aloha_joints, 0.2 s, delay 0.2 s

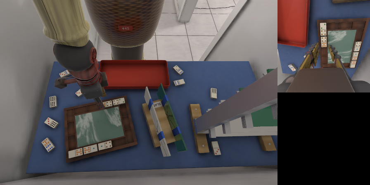R joints 12 36 32 100 0 11 -114, 503 -103 835, 1 0 -100, 98 20 1, 39. Torso joints 354. Base. Camera 719 15 1374, -41 5 -91, 5 100 4
[0.216, 0.623, 0.566, 1.752, 0.000, 0.188, -1.992, 0.30, 0.354, 0.000, 0.000, 0.000]

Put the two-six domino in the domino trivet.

[0.177, 0.480, 0.565, 1.870, 0.031, 0.215, -1.886, 0.30, 0.354, 0.000, 0.000, 0.000]
